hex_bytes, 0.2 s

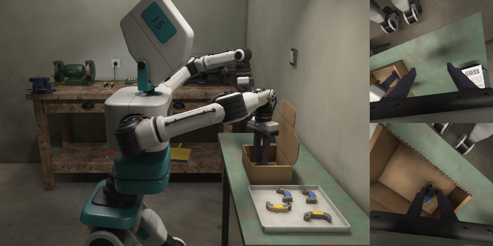R 294 524 1253, 0 100 0, -47 0 88, 34. L 266 395 1478, 6 99 -10, 23 9 97, 90. Base. Camera 1418, 0 28 96, 100 1 0

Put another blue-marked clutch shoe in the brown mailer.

8147DF61C8007FB7E5A928008008008008008004C0800800800
